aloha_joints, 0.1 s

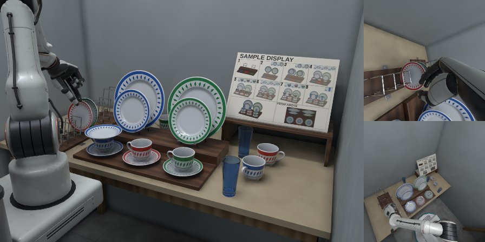R joints -44 7 115 -63 37 29, 545 317 958, 26 -37 -89, 80 60 -1, 18, tips 22 47 176, 34 86 178, 9 86 177, -14 57 94, -30 56 84. Torso joints 454. Base. Camera -469 -672 1367, 85 40 -35, 43 -90 1
[-0.771, 0.126, 2.011, -1.102, 0.652, 0.500, 0.13, 0.022, 0.047, 0.176, 0.034, 0.086, 0.178, 0.009, 0.086, 0.177, -0.014, 0.057, 0.094, -0.030, 0.056, 0.084, 0.454, 0.000, 0.000, 0.000]

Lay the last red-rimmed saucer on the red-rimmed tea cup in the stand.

[-0.774, 0.139, 2.010, -1.246, 0.642, 0.790, 0.13, 0.022, 0.047, 0.176, 0.033, 0.086, 0.178, 0.009, 0.087, 0.177, -0.014, 0.058, 0.094, -0.030, 0.056, 0.084, 0.454, 0.000, 0.000, 0.000]
